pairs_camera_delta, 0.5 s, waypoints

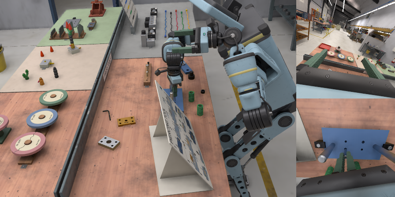R 141 -26 1740, 7 84 54, -21 -52 83, 9. L 109 -220 1255, -98 3 21, 13 -67 73, 110. Base. Camera 1013, -7 -84 -54

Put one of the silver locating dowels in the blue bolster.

R: position x=+1 y=+17 z=+10 grip=-8 | L: position x=+0 y=+0 z=+0 | base forward=+0 left=+0 turn_left=+0.0
